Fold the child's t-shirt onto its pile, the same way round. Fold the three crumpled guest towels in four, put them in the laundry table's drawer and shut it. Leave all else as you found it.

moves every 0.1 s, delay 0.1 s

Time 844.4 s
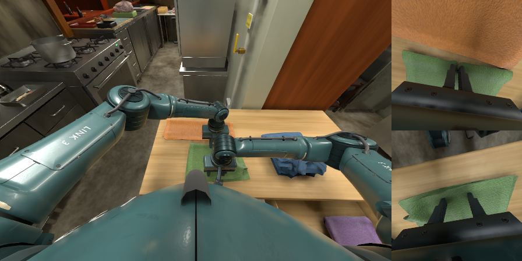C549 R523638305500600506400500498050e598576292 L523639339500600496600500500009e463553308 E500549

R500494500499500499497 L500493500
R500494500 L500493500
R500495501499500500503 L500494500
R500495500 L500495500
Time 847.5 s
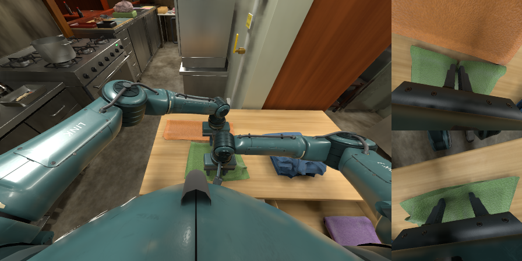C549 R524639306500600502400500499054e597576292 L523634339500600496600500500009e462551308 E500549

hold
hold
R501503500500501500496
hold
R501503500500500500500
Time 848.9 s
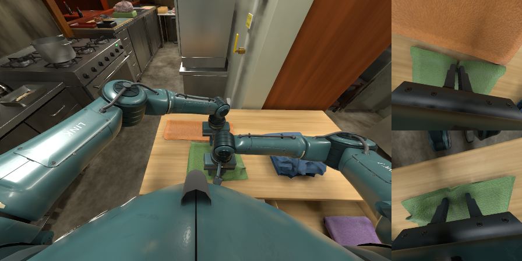C549 R524639306500600502400500499041e597576292 L523634339500600496600500500009e462551308 E500549

R501503500500500500497
hold
R501503499500500500497
hold
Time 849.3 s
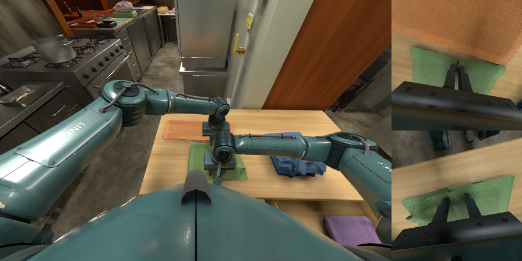C549 R524639306500600502400500499035e598576292 L523634339500600496600500500009e462551308 E500549

R501504500500500499497
hold
R500503499
hold
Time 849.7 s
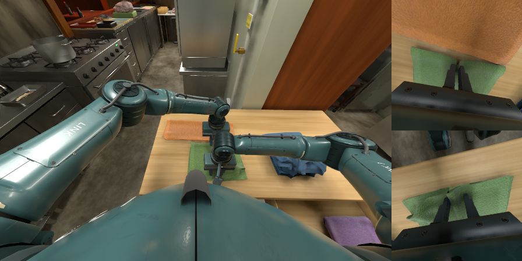C549 R524639306500600502400500499032e597576292 L523634339500600496600500500009e462551308 E500549

R501503500499500500497
hold
R501503500500501500497
hold
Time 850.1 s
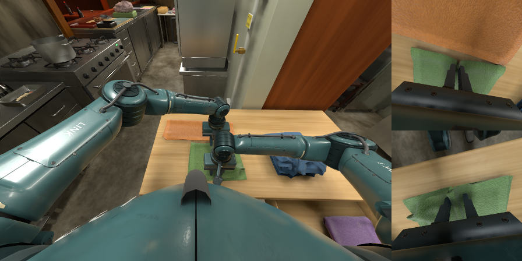C549 R524639306500600502400500500027e598576292 L523634339500600496600500500009e462551308 E500549

R501504499500500500497
hold
hold
R501503500
R501503500499500499496
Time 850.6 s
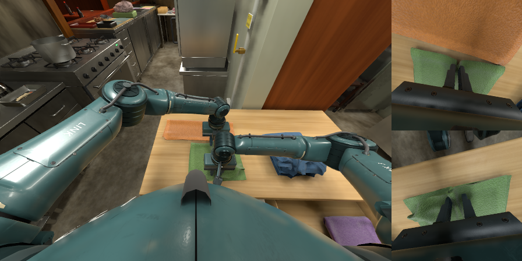C549 R524639306500600502400500500025e598576292 L523634339500600496600500500009e462551308 E500549

hold
R500504499500500500500
hold
R501503499500500500495
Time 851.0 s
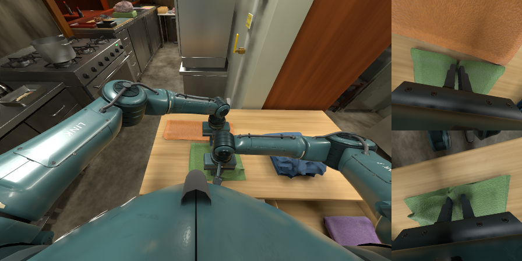C549 R524639306500600502400500500021e597576292 L523634339500600496600500500009e462551308 E500549

hold
hold
hold
R501504500499500500495
hold
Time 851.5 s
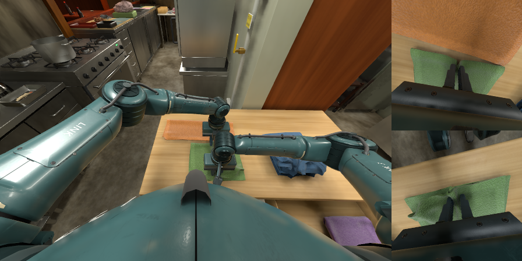C549 R524639306500600502400500499014e598576292 L523634339500600496600500500009e462551308 E500549

R501503500
hold
R501504500500500499494
hold
R501504500500500500496
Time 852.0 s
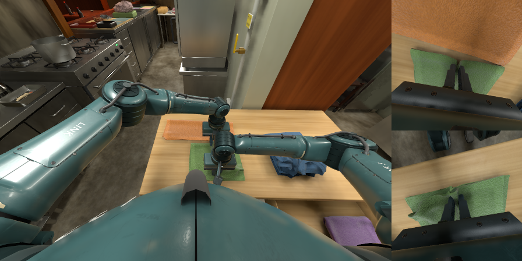C549 R524639306500600502400500499010e597576292 L523634339500600496600500500009e462551308 E500549

R501503500
hold
R502504500500500499500
R502504500500500499497
hold
R501503500500500499497
R501503500500500499497
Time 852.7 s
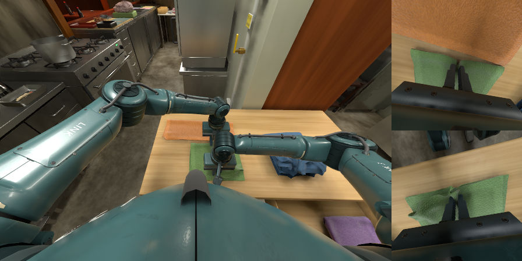C549 R524639306500600502400500500008e597576292 L523634339500600496600500500009e462551308 E500549

R502504500500500500497
hold
R501503500499500499497
R501504500499500499497
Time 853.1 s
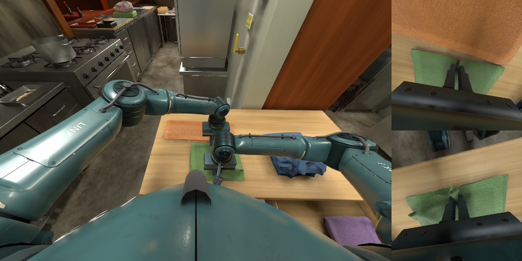C549 R524639306499600502400499500008e597576292 L523634339500600496600500500009e462551308 E500549

R501504500500500500497
R502503499500500500497
hold
R501504500500500499497
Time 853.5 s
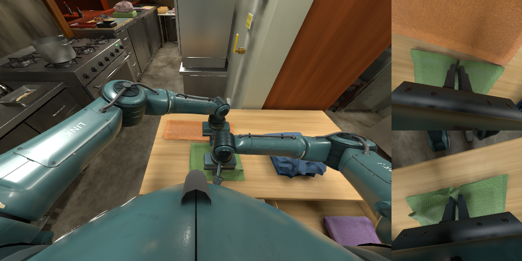C549 R524639306499600502400499500008e598576292 L523634339500600496600500500009e462551308 E500549

R501504500500500499497
R501503500500499500497
hold
R501504500500500499497
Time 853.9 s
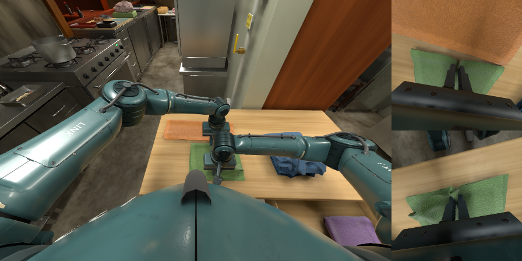C549 R524639306499600502400499500008e598576292 L523634339500600496600500500009e462551308 E500549

R501504500500500499497
R502503500499500500497
R502503500499500500497
R501504499
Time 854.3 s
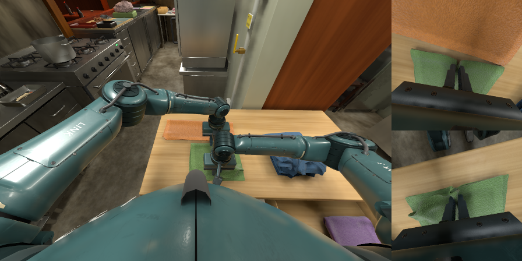C549 R524639306499600502400499500008e598576292 L523634339500600496600500500009e462551308 E500549

R501500499501500499500 L500497501
R501493500502500499497 L500491501501500500500
R501487500503500500497 L500485501
R500483500503499500497 L500482500502499500500
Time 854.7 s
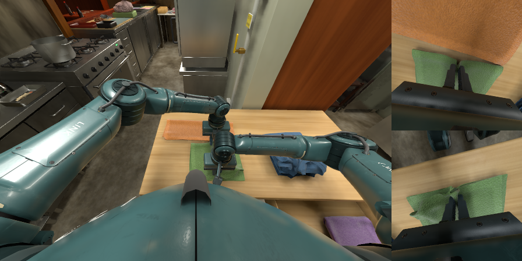C549 R524637306500600504400500500008e598575292 L523632339500600497600500500009e461549309 E500549

R500481500503499499497 L500481500502499500500
R499479500504500499497 L500480501e497484501
R499478499504500500497e499494503 L500478500501500500500e497482501
R500477499504499500497e501489505 L500475499502500500500e495481501
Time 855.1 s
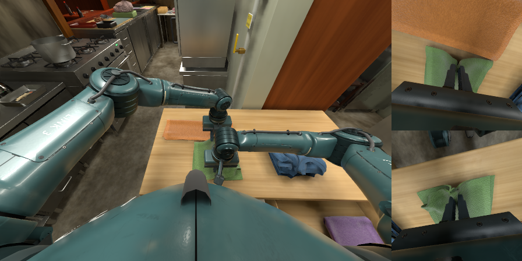C549 R524628306501600510400501500008e598572294 L523623340500600499600500501009e459542309 E500549

R500474498504499500497 L499472498502499500500
R500470497504499500497 L499471496
R500470496504499500497 L500473495501499500500
R501472495504499499497 L500478495502498501500
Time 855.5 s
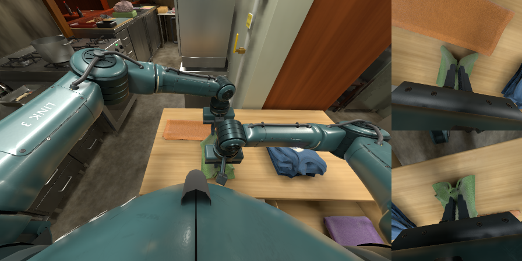C549 R524616304500599516400501499008e598567296 L523610338500600502600500501009e456534309 E500549

R501477496504497499497 L499485495501495500500
R501485498502494499497 L497490495500492499500
R502491499501492499497 L496493495500489499500e493490499
R503493499500489499497 L495494495500488498500e492489499
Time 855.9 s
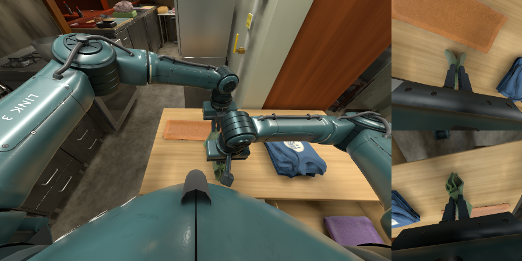C549 R524607303500598520400502493008e598563297 L522604336501600504599499510009e454529309 E500549

R504493499500487499497 L494494495500488498500
R504494499500487499497 L492495495500487499500
R505494499500487499497 L491495495500487499500
R506494499500487499497 L490496494500487498500
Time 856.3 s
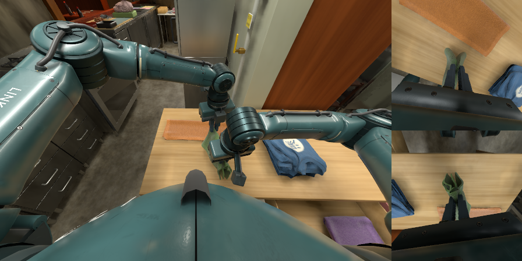C549 R526604302498598520403503475008e602560296 L519602334502600504596497529009e449526309 E500549

R507495499499486498497 L489496494500487498500
R507496499499486498497 L489496494500487498500
R506497499500486499500 L489497493500487498500
R506497499500486499500 L488497493500487498500
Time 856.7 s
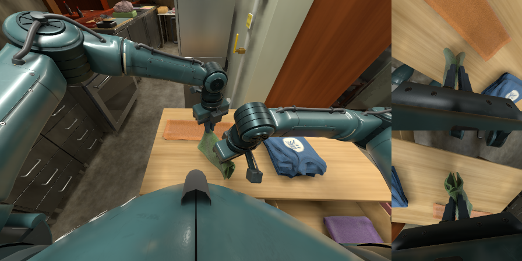C549 R529602302496598519411505456008e606558294 L515600331505600505588493547009e442523308 E500549

R506497499500487498500 L489497493500486498500e488491497
R505498500500487498500 L489498493500486499500e490492497
R503499500499486499500 L490499492500487499500e489493497
R502499500499486499500 L491500492500487498500e490494497
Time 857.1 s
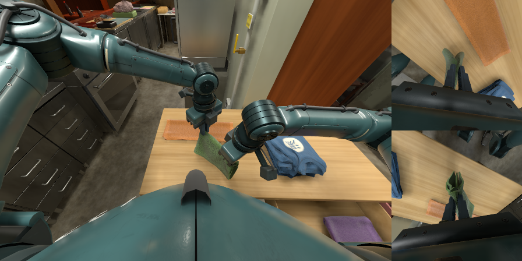C549 R531601302495598518422507438008e609556292 L510599328506600506577491563009e437520307 E500549

R502500500500487499500 L491500492499487498500e491494497
R501500500500487499500 L492500491499487499500
R500500500499486498500 L493500490499487500500
R500500500499487498500 L493500490499487499500
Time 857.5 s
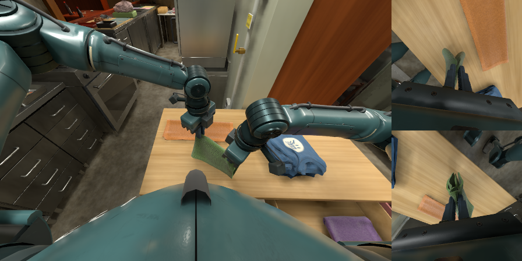C549 R532601302493598516436508424008e610555291 L506599324507600507563490577008e433517305 E500549

R500500500499487499500 L493500490499487499500
R500500500499487499500 L493500490499487499500
R500500501499488498500 L494500490499488499500
R499500501499488498500 L494500489499488500500
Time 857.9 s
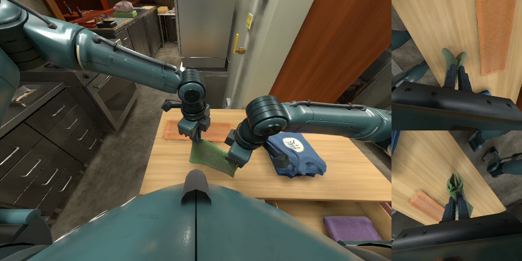C549 R532601302493599513452508413008e610555291 L503599319507599507547490588008e430516304 E500549

R499500501499488499500e500495501 L494500489499488500500
R500500500500488499500 L495500489499489499500
R500500500500489499500 L495500488499489499500e497493496
R499500501499489499500 L495500489499489500500
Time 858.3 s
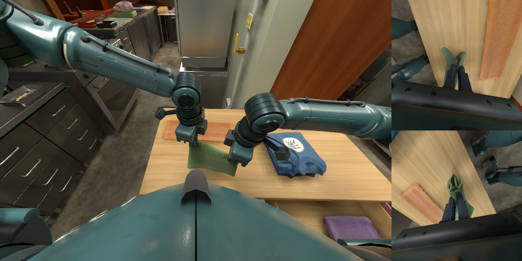C549 R532601302493599512468509406008e610553291 L501599314507599507531491595008e428513303 E500549

R499500501499489499500 L496500489499490500500
R499499501499490499500 L496499490499491499500
R499500501499491499500 L496500490499491499500
R499500501499491499500 L496500490500491499500
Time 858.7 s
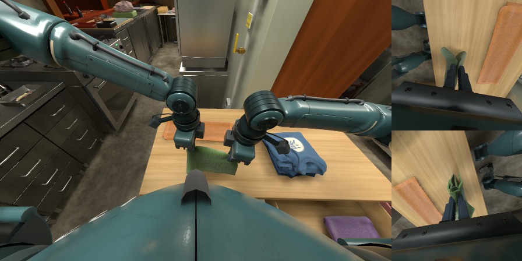C549 R531600303493599509482508402008e610553292 L499598309507600507517492598008e427511302 E500549

R500500500500491499500 L496500490500491500500
R500500500500492499500 L497500491499492500500
R499500501499493499500 L497500492499493500500
R499500501499493499500 L497500493499493499500
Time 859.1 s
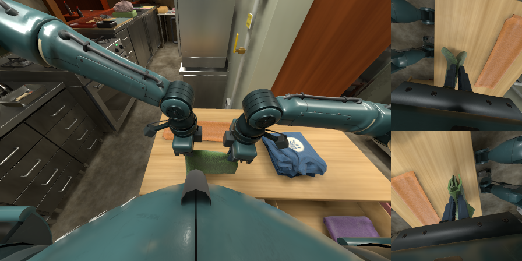C549 R531601303493599508495507400008e609552293 L497599305507600507504493600008e427510301 E500549

R499500501500495499500 L498500495500495499500
R500500500 L499500497500498500500
R501500500500499500500
hold
